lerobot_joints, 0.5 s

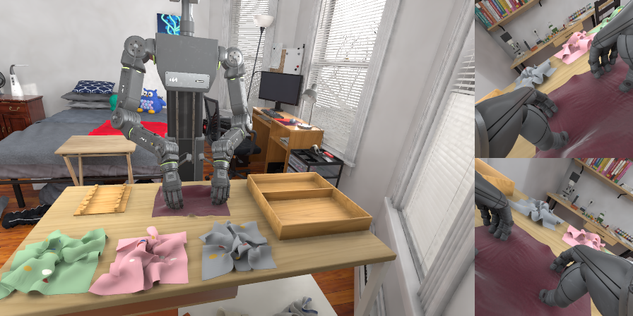R joints 16 14 -43 82 0 -49 51, 511 -49 14, 4 19 -98, 100 0 4, 39, tips 14 15 104, 17 65 106, 4 69 105, -11 65 102, -23 68 92. L joints 10 13 -34 86 1 -49 41, 503 75 13, 4 -18 -98, -100 0 -4, 36, tips 14 -15 104, 18 -64 105, 3 -63 105, -11 -65 102, -23 -66 92. Torso joints 857. Base. Camera 1273 -71 499, -89 26 -37, 25 96 8
{"right_j1.pos": 16.0, "right_j2.pos": 14.0, "right_j3.pos": -42.7, "right_j4.pos": 82.2, "right_j5.pos": -0.1, "right_j6.pos": -49.3, "right_j7.pos": 50.6, "right_grip.pos": 49, "right_thumb_x.pos": 13.5, "right_thumb_y.pos": 15.3, "right_thumb_z.pos": 104.4, "right_index_x.pos": 17.3, "right_index_y.pos": 65.3, "right_index_z.pos": 105.6, "right_middle_x.pos": 4.0, "right_middle_y.pos": 69.2, "right_middle_z.pos": 104.7, "right_ring_x.pos": -10.5, "right_ring_y.pos": 65.0, "right_ring_z.pos": 102.2, "right_little_x.pos": -23.4, "right_little_y.pos": 67.9, "right_little_z.pos": 92.4, "left_j1.pos": 10.4, "left_j2.pos": 13.4, "left_j3.pos": -34.2, "left_j4.pos": 85.6, "left_j5.pos": 0.9, "left_j6.pos": -49.0, "left_j7.pos": 41.4, "left_grip.pos": 45, "left_thumb_x.pos": 13.8, "left_thumb_y.pos": -15.2, "left_thumb_z.pos": 103.7, "left_index_x.pos": 17.7, "left_index_y.pos": -64.4, "left_index_z.pos": 105.3, "left_middle_x.pos": 3.4, "left_middle_y.pos": -63.1, "left_middle_z.pos": 104.9, "left_ring_x.pos": -10.9, "left_ring_y.pos": -64.7, "left_ring_z.pos": 101.9, "left_little_x.pos": -23.3, "left_little_y.pos": -66.1, "left_little_z.pos": 91.9, "t1.pos": 857.4, "forward.pos": 0.0, "left.pos": 0.0, "turn_left.pos": 0.0}

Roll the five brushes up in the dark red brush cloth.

{"right_j1.pos": 15.1, "right_j2.pos": 14.3, "right_j3.pos": -42.8, "right_j4.pos": 83.2, "right_j5.pos": 0.4, "right_j6.pos": -50.3, "right_j7.pos": 50.5, "right_grip.pos": 72, "right_thumb_x.pos": 13.3, "right_thumb_y.pos": 8.7, "right_thumb_z.pos": 105.0, "right_index_x.pos": 17.3, "right_index_y.pos": 69.5, "right_index_z.pos": 105.6, "right_middle_x.pos": 3.5, "right_middle_y.pos": 74.6, "right_middle_z.pos": 105.5, "right_ring_x.pos": -10.3, "right_ring_y.pos": 71.8, "right_ring_z.pos": 102.1, "right_little_x.pos": -23.5, "right_little_y.pos": 72.7, "right_little_z.pos": 91.4, "left_j1.pos": 9.9, "left_j2.pos": 13.7, "left_j3.pos": -34.3, "left_j4.pos": 86.4, "left_j5.pos": 1.9, "left_j6.pos": -50.7, "left_j7.pos": 41.1, "left_grip.pos": 37, "left_thumb_x.pos": 14.0, "left_thumb_y.pos": -24.9, "left_thumb_z.pos": 103.0, "left_index_x.pos": 17.7, "left_index_y.pos": -57.1, "left_index_z.pos": 104.2, "left_middle_x.pos": 3.6, "left_middle_y.pos": -61.3, "left_middle_z.pos": 104.5, "left_ring_x.pos": -10.9, "left_ring_y.pos": -61.5, "left_ring_z.pos": 101.9, "left_little_x.pos": -23.3, "left_little_y.pos": -63.1, "left_little_z.pos": 91.8, "t1.pos": 857.1, "forward.pos": -0.1, "left.pos": 0.0, "turn_left.pos": 0.0}
